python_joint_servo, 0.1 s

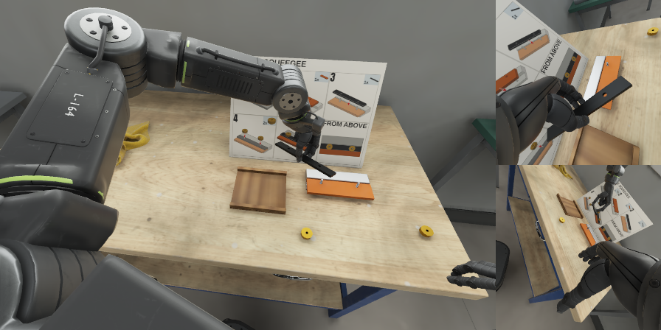R joints 83 99 -89 138 98 -50 -20, 343 -272 1007, 0 0 -100, 58 81 0, 81, tips 13 -10 103, 18 89 104, 3 90 105, -11 90 102, -24 88 86. L joints 108 34 -117 97 94 -48 44, 540 81 999, -28 -7 -96, -90 37 24, 19, tips 11 -22 104, 20 -53 105, 5 -54 105, -8 -35 47, -18 -35 43. Torso joints 746. Base. Head 27 49. Camera 123 34 1414, 59 30 -75, 45 -89 0
right.servo_j([1.455, 1.727, -1.554, 2.410, 1.714, -0.876, -0.348])
right.gripper.move(0.081)
right.move_thumb(0.013, -0.010, 0.103)
right.move_index(0.018, 0.089, 0.104)
right.move_middle(0.003, 0.090, 0.105)
right.move_ring(-0.011, 0.090, 0.102)
right.move_little(-0.024, 0.088, 0.086)
left.servo_j([1.879, 0.594, -2.047, 1.693, 1.641, -0.838, 0.762])
left.gripper.move(0.019)
left.move_thumb(0.011, -0.022, 0.104)
left.move_index(0.020, -0.053, 0.105)
left.move_middle(0.005, -0.054, 0.105)
left.move_ring(-0.008, -0.035, 0.047)
left.move_little(-0.018, -0.035, 0.043)
torso.move(0.746)
base.move(0.000, 0.000, 0.000)
head.move(0.463, 0.850)

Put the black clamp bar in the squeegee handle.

right.servo_j([1.454, 1.728, -1.556, 2.410, 1.714, -0.873, -0.350])
left.servo_j([1.899, 0.344, -2.126, 1.597, 1.476, -0.916, 1.278])
left.gripper.move(0.004)
left.move_thumb(0.014, -0.042, 0.098)
left.move_index(0.018, -0.042, 0.102)
left.move_middle(0.005, -0.045, 0.101)
left.move_ring(-0.009, -0.036, 0.047)
